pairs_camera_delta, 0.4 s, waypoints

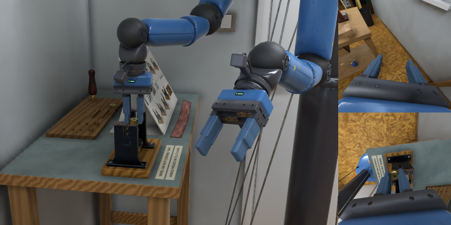R -93 15 1055, -1 95 33, -100 -3 6, 23. L 89 63 695, -48 75 -45, -72 -5 69, 66. Base. Camera 514, 1 -95 -32

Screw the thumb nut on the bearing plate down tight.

R: position x=+0 y=+0 z=+1 rotation rx=-0.2 ry=+21.2 rz=+7.2 grip=-23 | L: position x=+0 y=+0 z=+0 | base forward=+0 left=+0 turn_left=+0.0
